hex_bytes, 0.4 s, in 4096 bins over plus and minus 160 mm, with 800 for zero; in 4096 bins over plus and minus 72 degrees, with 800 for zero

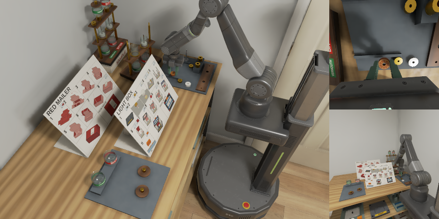R 45 1103 1231, 0 100 0, 95 0 -31, 30. Base. Camera 1165, 0 76 65, 100 0 0

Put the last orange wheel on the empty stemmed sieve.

A0A8376CE8067FABE3FFF800800800
